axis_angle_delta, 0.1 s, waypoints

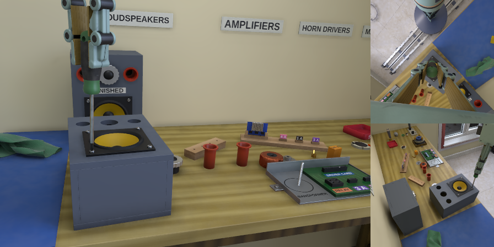R 386 -331 312, -1 0 -100, 78 62 -1, 31. Camera -162 -335 369, 91 -27 -31, -27 -96 5

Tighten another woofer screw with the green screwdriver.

position: -0.2 0.0 -0.5; rotation: 0.02 -0.02 -1.00 20.8; gripper: 2.6
